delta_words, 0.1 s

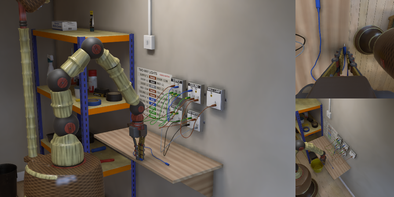R -51 834 2049, 3 100 -2, -78 1 -63, 10. Base. Camera 854, 0 24 97, 100 0 0

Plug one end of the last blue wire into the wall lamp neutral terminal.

R left 1 up 6 away 1 tipaway 0 close 10
